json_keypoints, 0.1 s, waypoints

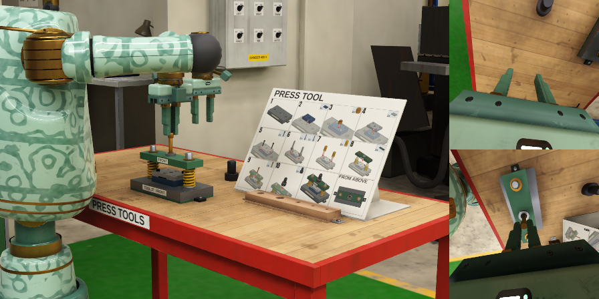R 349 47 167, -1 0 -100, 87 50 -1, 14. L 483 301 159, 0 0 -100, -86 -51 0, 46. Base. Camera 87 -1723 439, 22 96 -18, 97 -22 0
{"right": {"points": [350.6, 47.0, 286.6, 334.5, 38.4, 166.8, 363.6, 55.2, 166.4]}, "left": {"points": [483.3, 301.2, 279.4, 454.7, 284.6, 159.4, 511.3, 318.1, 159.3]}, "base": [0.0, 0.0, 0.000]}

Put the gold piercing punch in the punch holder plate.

{"right": {"points": [350.3, 47.6, 278.2, 339.9, 42.2, 158.3, 357.2, 52.2, 158.1]}, "left": {"points": [482.5, 300.8, 278.9, 454.2, 284.3, 158.9, 510.8, 317.7, 158.9]}, "base": [0.1, 0.0, 0.000]}
